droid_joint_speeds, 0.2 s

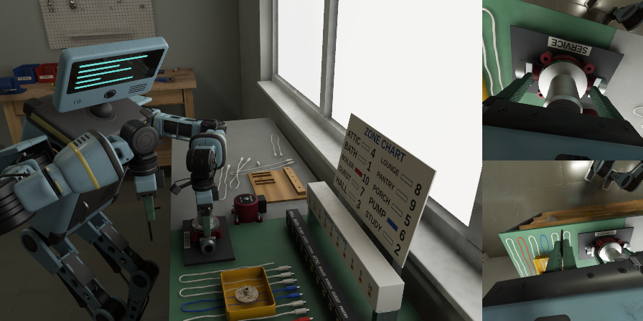R joints 139 54 -85 108 -74 105 -158, 467 -274 225, -1 0 -100, -57 82 0, 4. L joints 116 4 -82 83 83 -96 107, 502 -47 73, 0 0 -100, -49 87 0, 110. Torso joints 347. Base. Camera 997 -986 737, -33 85 -40, 94 35 -4

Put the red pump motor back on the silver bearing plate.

[0.00, 0.00, 0.00, 0.01, 0.00, 0.00, 0.00, 1.00, 0.19, -0.02, 0.18, -0.02, 0.16, -0.22, 0.01, 0.00, 0.000, 0.000, 0.000, 0.00]
